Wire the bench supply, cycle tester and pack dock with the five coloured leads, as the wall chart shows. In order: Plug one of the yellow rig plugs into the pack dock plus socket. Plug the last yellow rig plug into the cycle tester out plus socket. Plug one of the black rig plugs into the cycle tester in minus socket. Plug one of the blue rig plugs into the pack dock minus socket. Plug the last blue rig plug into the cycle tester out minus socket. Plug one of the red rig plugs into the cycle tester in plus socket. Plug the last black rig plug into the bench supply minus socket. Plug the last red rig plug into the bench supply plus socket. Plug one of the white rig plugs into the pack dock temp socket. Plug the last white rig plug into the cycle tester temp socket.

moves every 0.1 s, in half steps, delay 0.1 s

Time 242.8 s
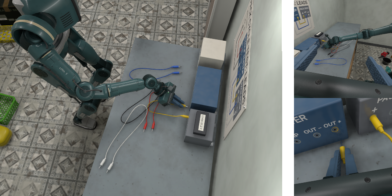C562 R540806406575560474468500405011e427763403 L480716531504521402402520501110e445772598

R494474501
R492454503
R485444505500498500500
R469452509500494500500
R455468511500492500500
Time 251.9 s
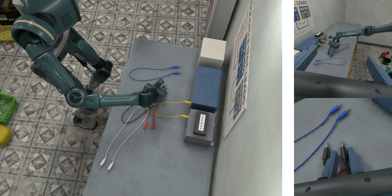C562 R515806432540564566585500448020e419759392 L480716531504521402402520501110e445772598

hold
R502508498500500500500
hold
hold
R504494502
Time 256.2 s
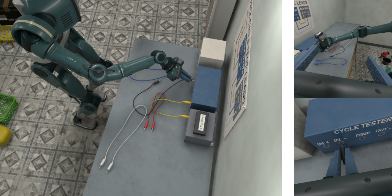C562 R551796438575563482477501403011e441751417 L480716531504521402402520501110e445772598

R504498498498500500500
R502498498
hold
hold
R506500497
R511500495
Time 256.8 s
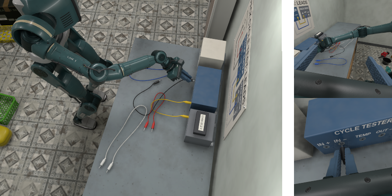C562 R551796438575563482477500403011e442751417 L480716531504521402402520501110e445772598

R517500494
R519498494e511484515
R517498494e513482513
R519500492e511486513
R517500494
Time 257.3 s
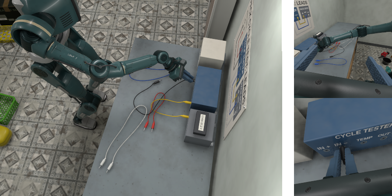C562 R554796437575564482477500403011e444748420 L480716531504521402402520501110e445772598

hold
hold
R509498495
R504498496
R500498498
R498498498
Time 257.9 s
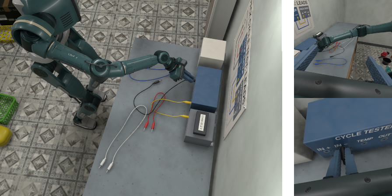C562 R554796437575564482477500403011e444748420 L480716531504521402402520501110e445772598

R498498500
hold
hold
R498498500500500500514
hold
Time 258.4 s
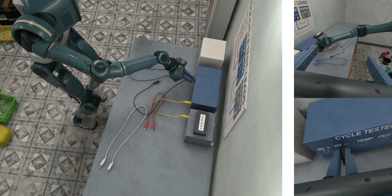C562 R554796437575564482477500403011e444748420 L480716531504521402402520501110e445772598

hold
hold
R496498500
R490490501
R479476506
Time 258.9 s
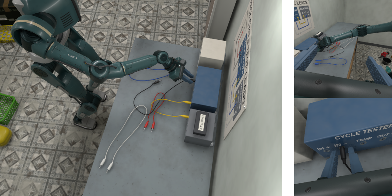C562 R553795437575563482477500403025e444748419 L480716531504521402402520501110e445772598

R469462511
R454460515500496500504
R443472522500490500500
R437494530500486500500
R428516539500480502500
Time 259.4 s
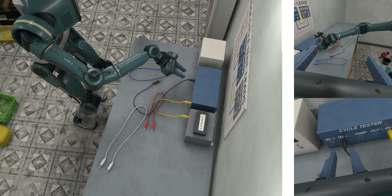C562 R539787443576563487483500401029e437747405 L480716531503521402402520501110e445772598

R427526543500476502500
R436526538500478502500e469512467
R451522529500482502500e478504476
R468516519500488500500
R483508510500494500500
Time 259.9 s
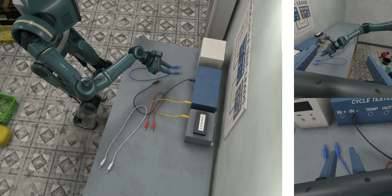C562 R525792451577564500500499400029e431750398 L480716531503521402402520501110e445772598

hold
hold
hold
hold
R506504503
R514512505
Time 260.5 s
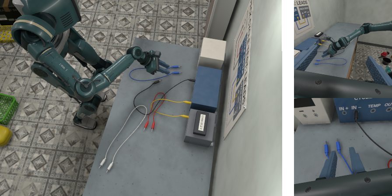C562 R523793452577564501501499400029e429750397 L480716531504521402402520501110e445772598

R525522511502498500500
R533528515
R537532516500498500500
R537534514
R527532511500498500500
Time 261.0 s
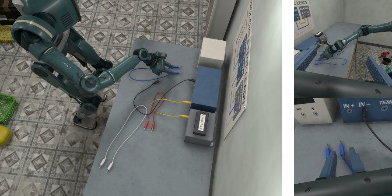C562 R532801455577564502503500400029e434753405 L480716531504521402402520501110e445772598

R516528506
R510520501
R506516501
R502510502
hold
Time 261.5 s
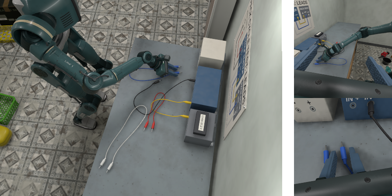C562 R535806456577564503503500400028e435756409 L480716531504521402402520501110e445772598

R500506500500500502500
R500506500500500502472
hold
hold
hold
hold
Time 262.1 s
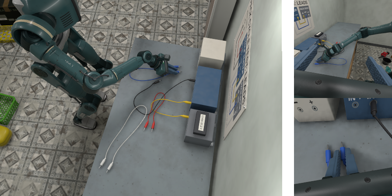C562 R535806457577564503504501400012e436756409 L480716532504521402402520501110e445772598

hold
hold
hold
R499492492
R497476486
R495448475500502500500e497470470
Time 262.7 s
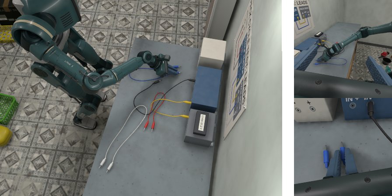C562 R535805456577564503503500400011e435755409 L480716531504521402402520501110e445772598

R490430461e490462457
R485424434500506500500e478458443
R481430412500510500500e466458436
R476440397502510500500
R475452391500512500500
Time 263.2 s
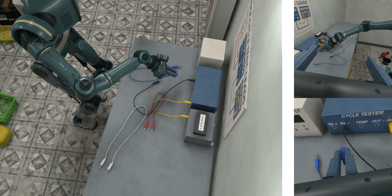C562 R531787439577564498498500400011e431746396 L480716531504521402402520501110e445772598

R473468387500512500500
R474482383500512500500
R474500381500512500500e446484456
R472518382500512502500e451488465
R474534385500512500500e451498471
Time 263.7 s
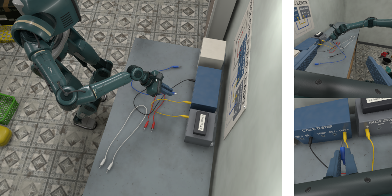C562 R523782404576564489485500401011e414739379 L480716531504521402402520501110e445772598

R477546391500512500500
R487548410500510500500
R503544430500508500500
R523534452
R539524472498502500500
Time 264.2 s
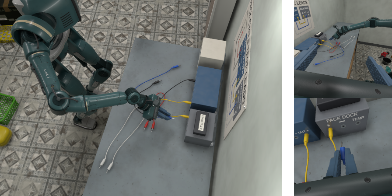C562 R522793382575564483478501403011e408742377 L480716531504521402402520501110e445772598

R538514484498502500500
R531508493
R517504496
hold
hold
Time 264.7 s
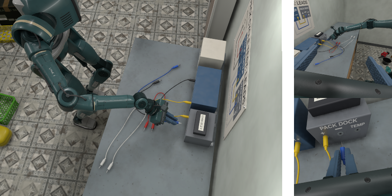C562 R529796379575564482477500403011e415744382 L480716531504521402402520501110e445772598

hold
R502500500
R506498499
R510498497
R516498498
R519498496
